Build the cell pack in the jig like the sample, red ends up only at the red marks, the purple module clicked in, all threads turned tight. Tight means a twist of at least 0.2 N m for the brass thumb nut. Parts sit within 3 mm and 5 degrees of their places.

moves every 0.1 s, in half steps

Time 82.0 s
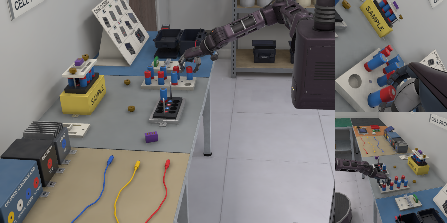C527 R508678689482595527404478515035t512515604i520563605m505563605r492533555l482533550e601617674

hold
Rt500505500m500495500
Rt500505500i500495500m500495500
Rt500504500i500495500m500495500
Rt500502500m500495500
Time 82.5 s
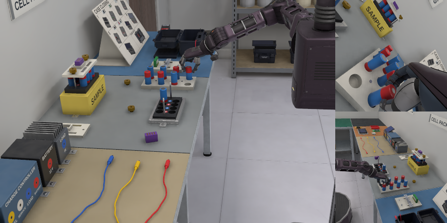C527 R508678689482595527404478515024t513521605i520557605m505557606r492533555l482533550e601617674

Ri500499500m500499500
Rt501509498i499498499m500497498r500500499l500500499
Rt502517495i499494498m500494497r500500498l501500498
Rt502520494i499492498m500492496r500500497
R499484498i499492498l501500498
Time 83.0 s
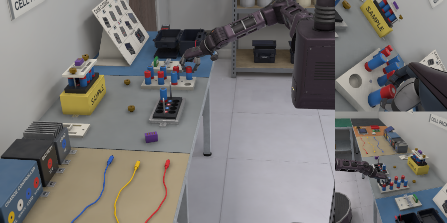C527 R508678689482595527404478515020t513522604i520556605m505555605r492533554l482533548e601617674

R499460498i499491498m500491497r500500498l501500498
R497436495i499491497r500500498
R497422489r500500498l500500498
R490420472501500498500r500500498l500500498
R478426449
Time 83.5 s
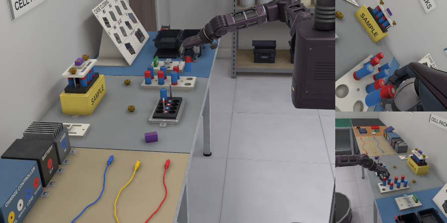C527 R508666688482595527404478515020t513522604i520555605m506554605r492533551l483533546e603616674

R465444422499500498500r500500498l500501498
R456464403
R452478389
R451486387499500498500
R452488385r500501499l500501499
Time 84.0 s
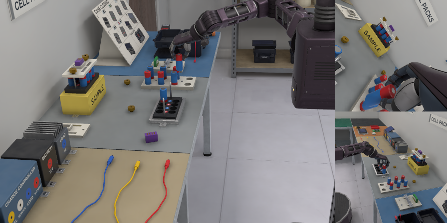C527 R497655664484595526403480515020t513522604i520555605m506554605r492533549l482534544e590610673

R451486387498498499500e410468474
R451488387498498499500
R451488387498500499500
R456504392497500497500r500501499
R460526406
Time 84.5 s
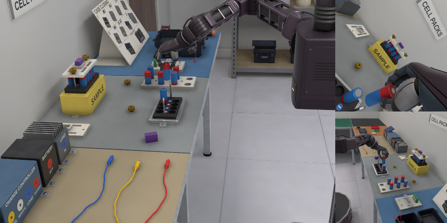C527 R485654637486596525403482515020t513522604i520555605m506554605r492534548l482535543e567604665

R470550428e434510463
R482568457
R494572477r499501500
R500564492
R502544499
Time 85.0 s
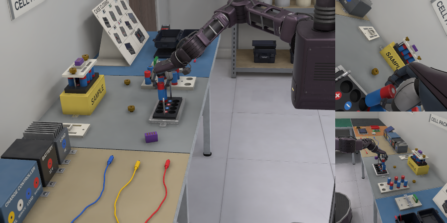C527 R481667627486596524403482515020t513522604i520555605m506554605r492535547l482535543e556610659

R502520499
hold
R501498496
hold
hold
R503502503499500502500
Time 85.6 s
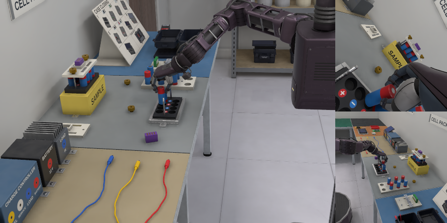C527 R481672627486596524403482515020t513522604i520555605m506554605r491536547l482535543e556612659

R505504506501500504500
R505506504
R502504501
R501508498
R501514498
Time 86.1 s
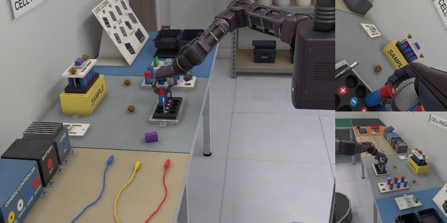C527 R481674628484596524403480515020t513522604i520555605m506554605r491536547l482535543e557613659

R502520499
R502520499
R502512499
R501504498
hold
hold
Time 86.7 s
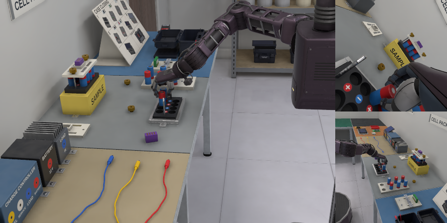C527 R481677628484596524403480515019t513522604i520555605m506554605r491536547l482535543e556615659

Rt501510498i499496499m500496499
Rt501500500i500500501m500499500
Rt500498500i500502500m500502500
Rt500496500i500504500m500504500
Rt500494500i500507500m500509500r500500501l500500501
Rt500494500m500508500r500499504l501498502
Rt500497500m500505500r500499503l500498504
Rr500499505l500499503
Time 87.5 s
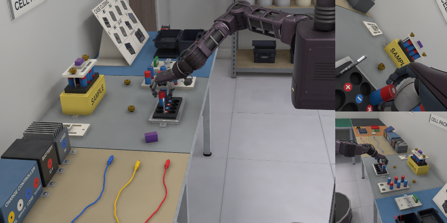C527 R481677628484596524403480515035t513515605i520563606m506563606r491535550l482533545e556615659

Rt500501500r500499504l500500502
Rr500499504l500501503
R502484499r500500502e502486501
R502460501r500500502l501500501e504474501
R504436514l501500501e521464513
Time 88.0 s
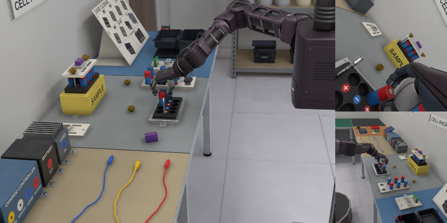C527 R481674628484596524403480515035t513516605i520563606m506563606r491534555l482534549e557613659

R510426535502500501500e537468522
R516438563e555476531
R521468590501500502500l500499501e570492538
R526500606501500502500e574506537
R526516613
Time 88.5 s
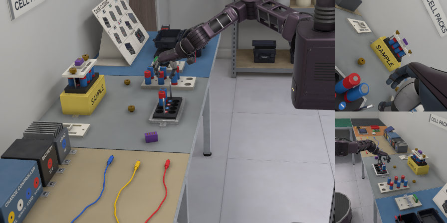C527 R484663642483595525403479515035t513516605i520563606m506563606r491534556l482533550e570609667

R526522613504500501500
R526526613
R526530608
R524538599502500501500
R519544575
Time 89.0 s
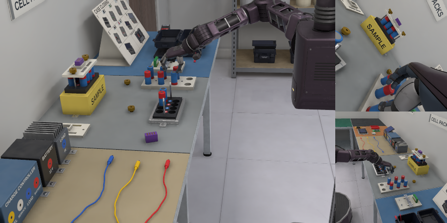C527 R491671672483595526403478514035t513516605i520563606m506563606r491534556l482533550e584614672

R511548539
R503538511
R501520498
hold
hold
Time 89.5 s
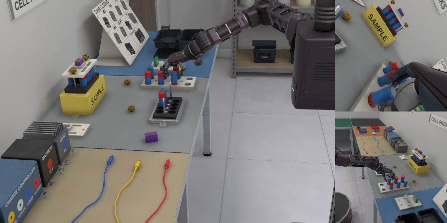C527 R492678677482595527403478514035t513516605i520563606m506563606r491534556l482533550e584616672

hold
Rt500505500i499494500m500494500
hold
Rt500505500i500494500m500494500
Rt500505500i500493500m500494500
Rt500505500i500494500m500494500
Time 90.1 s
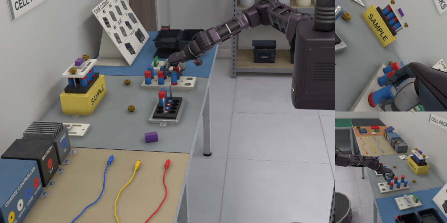C527 R492678677483595527403478514024t513520605i520556606m506557606r491534556l482533550e584616672

Rt499500500i500493500m500499500
Rt500507498i499496498m500497498r500500499
Rt501515496i499494498m499494497r500500498l501500498
R501496498t502519495i499494497m499493497r500500497
R501474498t502514496i499495498m500495498e506488500
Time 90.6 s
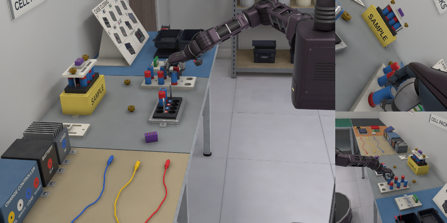C527 R492678677483595527403478514020t512521605i520554606m505555605r491534554l482533549e584616672

R499448496t502514496i499493498m500493498r500500498l501500498e510480501
R498428487t502514496r500500498e510474501
R496424472t501515496i499492498r500500498l500500498e506476500
R488434442t501517495i498491497m500492497r500500498l500500498e489480496
R481450411498500499500t501519494i498490497m500491496r500500498e469478491
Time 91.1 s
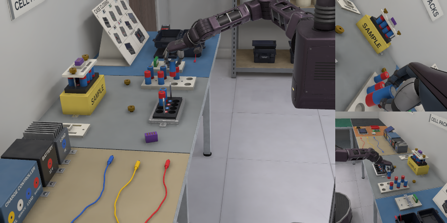C527 R491663672482595527403478514020t513522604i520554606m505555606r492533551l482533546e585611672

R475464390r500500498l500501498
R475472384499500498500r500500498
R474474381499500498500r500501498
R474474381499500498500
R475476384499500498500e422472460
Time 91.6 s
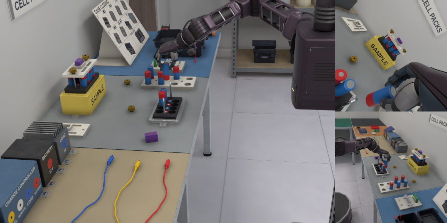C527 R486657648484595526403480514020t513522604i520554605m506554605r492534549l482534544e571606667

R475482384r500501499l500501499e424472456
R478502393496500499500e427486453
R480530408e436504457
R488556438
R494570465499498498500
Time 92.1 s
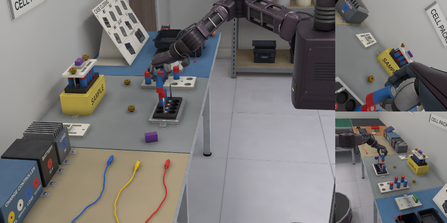C527 R480660622485596524403481515020t513522604i520554605m506554605r492535548l482535543e554604656

R498568485
R499554496500500500500
R502530499
R502512499
hold
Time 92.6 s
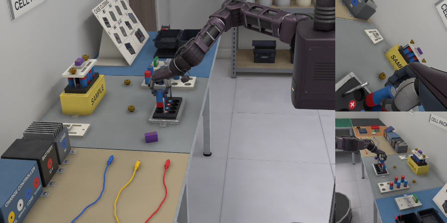C527 R479671620486596524403482515020t513522604i520554605m506554605r492535548l482535543e551611655

Rm499492497r500501499
hold
hold
hold
R502496499
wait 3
R504504501
R506510502501500498500
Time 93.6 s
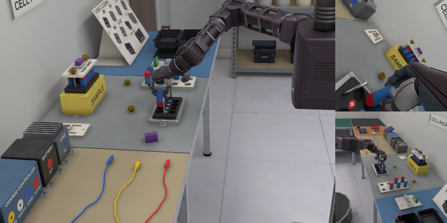C527 R480671620486596524403482515019t513522604i520554606m505554605r492536547l482535543e551611655

R504516501
R502518499
R501522498
R501520498
R501514498
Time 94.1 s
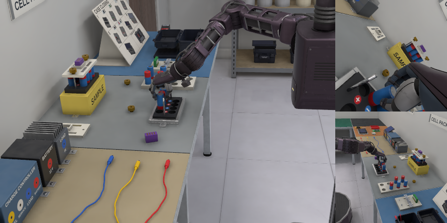C527 R480676621487596524403483515019t513522604i520554606m505554605r492536547l482535543e551613655

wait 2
Rt501514496i499492498m500494498
Rt500505499i500497499m500498499
Rt500499500i500501500m500501500
Rt500497500i500503500m500503500
Rt500495500i500505500m500505500
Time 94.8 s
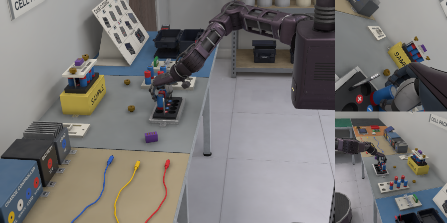C527 R480677621487596524403483515024t513520604i520556606m505557605r492536547l482535543e551614655

Rt500493500i499509500m500508500r500500503l500500501
Rt500496500i500507500m500506500r500499503l500499505
Ri500504500r500498506l500499504
R502494499m501500500r500500504l500499502
R502474501i500499500r500500503l500500501e505480504
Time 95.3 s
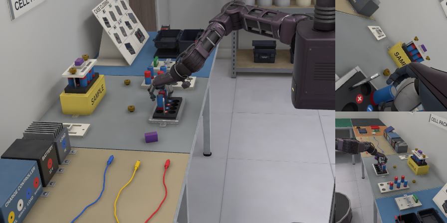C527 R480677621487596524403483515036t513515604i520563606m505563605r492534553l482533547e551614655

R500450506t500501500r500500503l501499503e512466508
R496440532r500500502l501499502e526468518
R493446563501500502500r500499502l501500502e541474529
R489466591l500500501
R489490603501500502500
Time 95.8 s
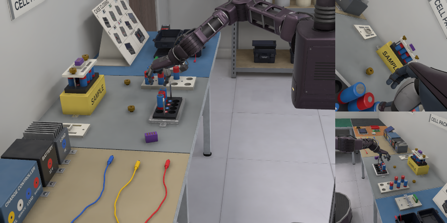C527 R478666634485596524403482515034t513516604i520563606m506563605r492534555l482533550e558607660

R493504613503500503500
R500508615
R509508614503500503500e552510528
R521508611e554508527
R532508608503500503500e555508525
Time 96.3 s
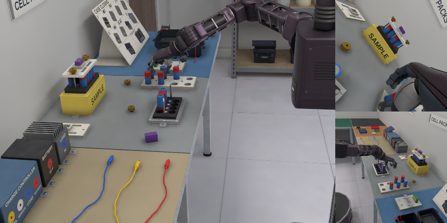C527 R480668662484595526403479514034t513516604i520563606m506563605r492534556l482533550e570610667

R543508607e559510524
R551508601503500503500e568510523
R558508599e567512520
R555518588501500502500e556512515
R548528577501500502500
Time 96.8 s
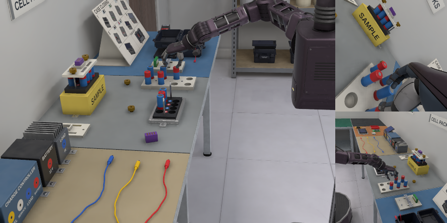C527 R492671687481594527404477514034t513516604i520563606m506563605r492533556l482533550e585613672

R532538547
R514540521
R504528501
hold
hold
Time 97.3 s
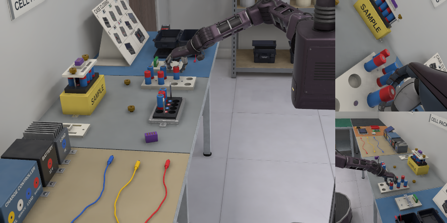C527 R495678691481594527404477514034t513516604i520563606m506563605r492533556l482533550e587615673

hold
Rt500505500i500494500m500495500
hold
Ri500494500m500495500
Rt500504500i500493500m500495500
Rt500504500i500493500m500495500
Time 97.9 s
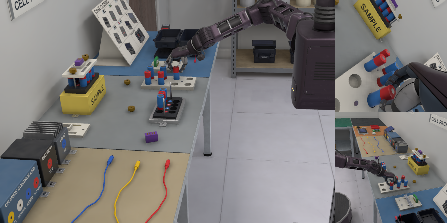C527 R495678691481594527404477514024t513520605i520556606m506557605r492533556l482533550e587615673

Rt500499500i500498500m500495500
Rt500504499i499496499m500498499
R501500498t501512497i499494498m499496498r500500498l500500499
Rt502519495i498491497m499494497l501500498
Rt502520494i498490496m499493497r500500497
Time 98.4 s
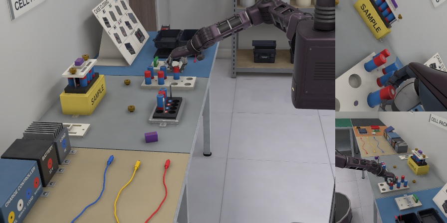C527 R495678691481594527404477514020t512521604i520554606m505554605r492534554l482533549e587615673

R501494498i498489496m500492497l501500498
R501474498r500500498l500500498
R499450496r500500498l500500498
R498430487r500500498l500500498
R496424474
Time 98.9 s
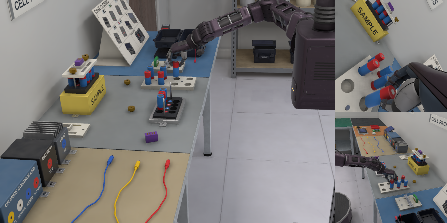C527 R494670690481594527404477514019t512522604i520554606m505554605r492533551l483533546e589613673

R488436442r500500498l500501498
R481454411
R477470391499500498500
R477478384r499501498l500501499
R475482382
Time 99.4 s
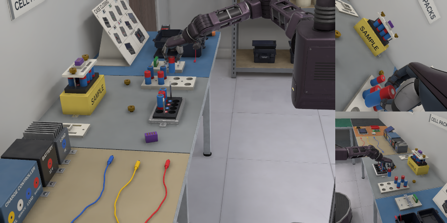C527 R490660670482595527404478514019t512522604i520554606m505554605r492533549l482534544e585610672

R477482382498500499500
R477482384
R477482382499500498500e433476473
R475482384499500498500r500501499l500501499e425472465
R475482384e423468458
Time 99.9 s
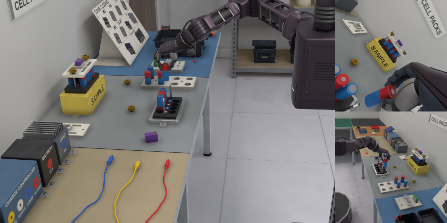C527 R485656645483595526403479514019t512522604i520554606m505554605r491534548l482535544e569606666

R477484384499498498500e425468452
R478490387499498498500e425474446
R481512398498500499500
R485538414498500499500
R490560443498500499500
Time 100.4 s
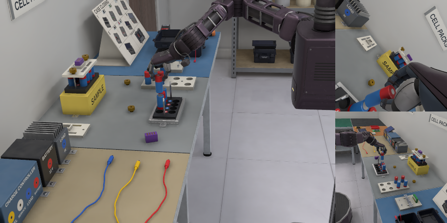C527 R480656619484595525403480514019t512522604i520554606m505554605r491535547l482535543e551602654

R495570469
R500566487
R501554496e491526495
R501530496
hold
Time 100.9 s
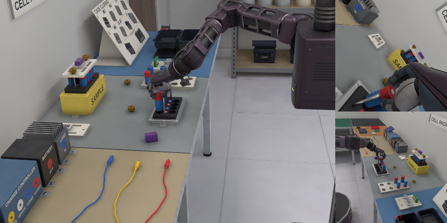C527 R478671613485596524403481514019t512522604i520554606m505554605r491535547l482535543e546610650

hold
hold
R503500503
R505504506
R505512506
